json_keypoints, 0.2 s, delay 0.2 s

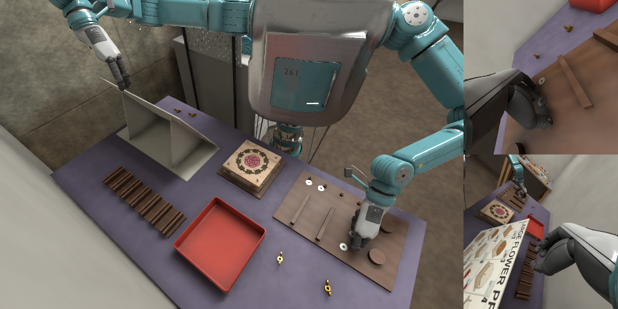R 380 -491 324, 0 0 -100, 61 79 0, 19, tips 15 30 124, 21 64 126, 4 64 125. L 524 209 -5, 0 0 -100, -99 13 0, 16, tips 17 -25 106, 17 -69 107, 6 -43 74. Base. Camera 830 -54 656, -61 -18 -77, -25 97 -3
{"right": {"points": [380.0, -490.2, 444.4, 368.4, -506.1, 324.4, 391.9, -475.5, 324.3], "thumb": [14.7, 30.1, 123.9], "index": [21.2, 63.8, 125.7], "middle": [3.9, 63.7, 125.5]}, "left": {"points": [523.6, 208.9, 115.3, 506.0, 211.5, -4.7, 541.9, 206.7, -4.6], "thumb": [16.5, -24.9, 106.3], "index": [17.1, -68.9, 107.0], "middle": [6.3, -43.4, 74.3]}, "base": [0.0, 0.0, 0.000]}

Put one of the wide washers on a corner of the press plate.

{"right": {"points": [380.2, -490.2, 444.3, 368.5, -506.2, 324.4, 392.1, -475.4, 324.3], "thumb": [14.4, 29.7, 124.0], "index": [21.2, 63.6, 125.6], "middle": [3.9, 63.6, 125.4]}, "left": {"points": [524.1, 209.8, 114.3, 509.6, 212.0, -5.7, 538.9, 208.1, -5.6], "thumb": [17.6, -29.9, 106.3], "index": [17.2, -63.6, 107.7], "middle": [6.3, -43.4, 74.7]}, "base": [-0.1, 0.0, 0.000]}
